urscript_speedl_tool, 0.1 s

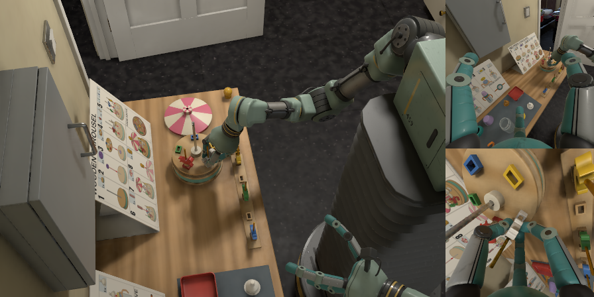R -62 1304 852, -42 90 -9, 63 22 -75, 10, tips 0 -22 150, 8 4 147, -7 4 146. L 162 955 390, -78 25 58, 49 -34 80, 142, tips 0 82 147, 71 -41 147, -71 -41 147. Base. Camera 1406, -2 82 57, 100 2 0

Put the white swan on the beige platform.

speedl(in_tool([-0.044, 0.009, 0.017, 0.23, 0.17, 0.61]), a=5) # right
rq_move(255) # right
set_thumb([0.000, 0.000, 0.000]) # right
set_index([0.000, 0.000, 0.000]) # right
set_middle([0.000, 0.000, 0.000]) # right
speedl(in_tool([0.000, 0.000, 0.000, 0.00, 0.00, 0.00]), a=5) # left
rq_move(0) # left
set_thumb([0.000, 0.000, 0.000]) # left
set_index([0.000, 0.000, 0.000]) # left
set_middle([0.000, 0.000, 0.000]) # left
set_base([0.000, 0.000, 0.00])
